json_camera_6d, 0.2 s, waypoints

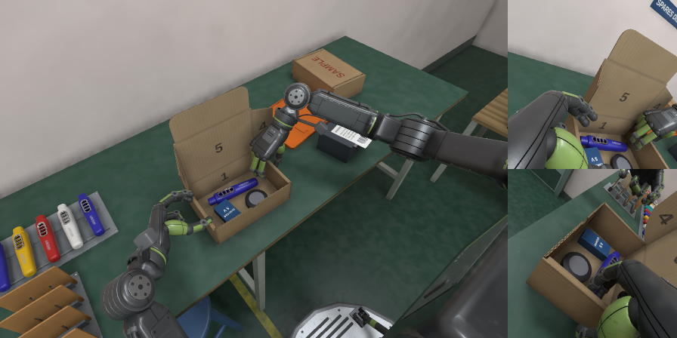R 43 0 836, 1 63 78, -76 51 -41, 40, tips 15 19 124, 24 74 125, 6 75 125, -10 40 66, -21 39 60. L -124 87 638, 70 -20 69, 64 60 -48, 60, tips 15 -9 124, 24 -84 125, 6 -84 125, -10 -41 66, -22 -39 60. Base. Camera 1445, -3 -64 -77
{"right": {"position": [0.043, 0.000, 0.836], "rotation": [0.653, 0.587, -0.479, -0.758, 0.512, -0.405], "gripper": 0.040, "thumb": [0.015, 0.019, 0.124], "index": [0.024, 0.074, 0.125], "middle": [0.006, 0.075, 0.125], "ring": [-0.010, 0.040, 0.066], "little": [-0.021, 0.039, 0.060]}, "left": {"position": [-0.124, 0.087, 0.638], "rotation": [0.316, -0.776, -0.546, 0.639, 0.600, -0.482], "gripper": 0.060, "thumb": [0.015, -0.009, 0.124], "index": [0.024, -0.084, 0.125], "middle": [0.006, -0.084, 0.125], "ring": [-0.010, -0.041, 0.066], "little": [-0.022, -0.039, 0.060]}, "base": [0.000, 0.000, 0.000]}

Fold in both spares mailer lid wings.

{"right": {"position": [0.047, 0.010, 0.848], "rotation": [0.649, 0.564, -0.510, -0.759, 0.518, -0.394], "gripper": 0.040, "thumb": [0.015, 0.019, 0.124], "index": [0.024, 0.074, 0.125], "middle": [0.006, 0.074, 0.125], "ring": [-0.011, 0.041, 0.075], "little": [-0.021, 0.039, 0.060]}, "left": {"position": [-0.125, 0.087, 0.640], "rotation": [0.315, -0.776, -0.546, 0.637, 0.599, -0.484], "gripper": 0.060, "thumb": [0.015, -0.009, 0.124], "index": [0.024, -0.084, 0.125], "middle": [0.006, -0.084, 0.125], "ring": [-0.010, -0.041, 0.066], "little": [-0.021, -0.039, 0.060]}, "base": [0.000, 0.000, 0.000]}
